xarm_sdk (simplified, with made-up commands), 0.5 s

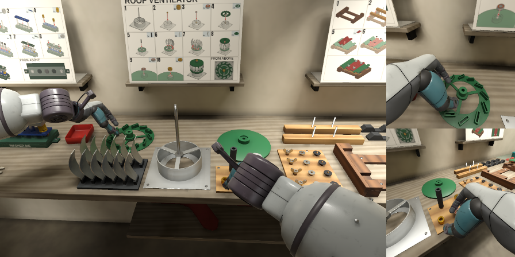R 720 -142 47, 22 49 -84, 91 -41 0, 20, tips 22 30 153, 23 86 154, 9 54 93. L 800 357 60, 35 -40 -85, -76 -65 -1, 29, tips 21 -24 153, 22 -92 155, 8 -54 93. Base. Camera 196 -264 574, 75 36 -55, 41 -91 -3
right.set_servo_cartesian([720.0, -142.5, 47.1, -179.8, -32.5, 65.5])
right.set_gripper_position(145)
right.move_thumb(21.6, 29.6, 153.1)
right.move_index(22.7, 86.3, 154.4)
right.move_middle(8.5, 54.3, 93.0)
left.set_servo_cartesian([800.4, 356.6, 59.8, -179.4, -32.1, -49.9])
left.set_gripper_position(208)
left.move_thumb(21.4, -23.7, 153.4)
left.move_index(21.8, -92.2, 154.7)
left.move_middle(8.3, -54.2, 93.1)
base.move(0.0, 0.0, 0.0)

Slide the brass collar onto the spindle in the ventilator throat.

right.set_servo_cartesian([730.5, -114.3, 24.5, -179.7, -32.5, 65.5])
right.set_gripper_position(150)
right.move_thumb(21.9, 29.5, 153.1)
right.move_index(22.6, 86.5, 154.3)
right.move_middle(8.5, 54.3, 92.3)
left.set_servo_cartesian([800.9, 357.0, 59.4, -179.4, -32.1, -49.9])
left.set_gripper_position(209)
left.move_thumb(21.2, -23.9, 153.4)
left.move_index(21.6, -92.3, 154.7)
left.move_middle(8.2, -53.6, 92.8)
base.move(0.0, 0.1, 0.0)
